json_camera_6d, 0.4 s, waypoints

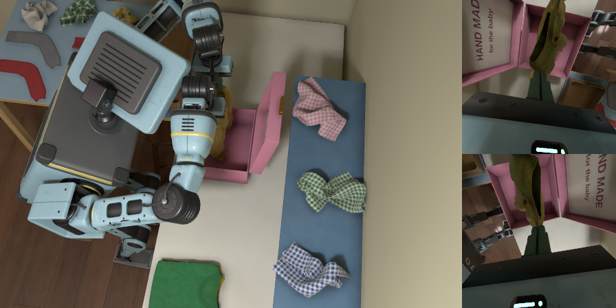R -58 -99 1477, 15 36 92, 98 6 -19, 2. L -39 -212 1536, 14 54 83, -98 -6 20, 2. Base. Camera 2399, -1 -44 -90
{"right": {"position": [-0.058, -0.099, 1.477], "rotation": [0.119, -0.932, 0.342, 0.981, 0.057, -0.186], "gripper": 0.002}, "left": {"position": [-0.039, -0.212, 1.536], "rotation": [-0.161, 0.841, -0.517, -0.977, -0.063, 0.202], "gripper": 0.002}, "base": [0.000, 0.000, 0.000]}

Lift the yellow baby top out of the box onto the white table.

{"right": {"position": [-0.058, -0.100, 1.475], "rotation": [0.118, -0.932, 0.342, 0.980, 0.055, -0.190], "gripper": 0.001}, "left": {"position": [-0.039, -0.213, 1.534], "rotation": [-0.161, 0.841, -0.516, -0.976, -0.060, 0.207], "gripper": 0.001}, "base": [0.000, 0.000, 0.000]}
